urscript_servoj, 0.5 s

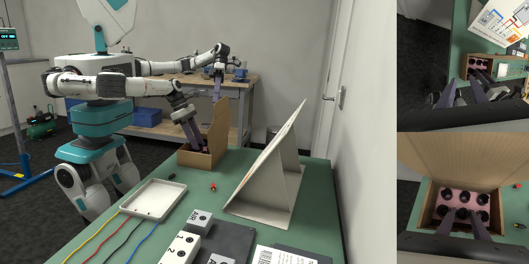R joints 95 15 -100 99 -114 79 90, 528 -18 51, 45 -1 -89, -3 -100 0, 43. L joints 89 49 -70 84 -70 87 53, 530 186 190, 7 -51 -86, 25 -82 51, 40. Torso joints 335. Base. Camera 913 -985 479, -35 87 -33, 93 37 0
servoj([1.6531, 0.2701, -1.7525, 1.7266, -1.9963, 1.3773, 1.5649]) # right
rq_move(170) # right
servoj([1.5594, 0.8537, -1.2260, 1.4663, -1.2208, 1.5245, 0.9336]) # left
rq_move(175) # left
set_torso([0.335])
set_base([0.000, 0.000, 0.0000])

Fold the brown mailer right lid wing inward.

servoj([1.7409, 0.4058, -1.7051, 1.8286, -1.8972, 1.3633, 1.3810]) # right
rq_move(167) # right
servoj([1.5338, 0.7790, -1.1881, 1.2134, -1.0153, 1.6058, 1.0398]) # left
set_base([0.000, 0.000, -0.0002])
